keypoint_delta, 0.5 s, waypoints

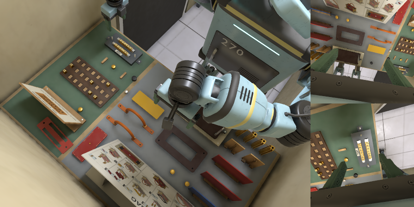R -89 928 732, 0 100 -1, 64 1 77, 78. L 115 716 253, 0 100 0, -78 0 62, 110. Base. Camera 1115, 8 93 36, 100 -9 0

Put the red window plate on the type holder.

R500481494500499501501499500 L500500500 B499500500
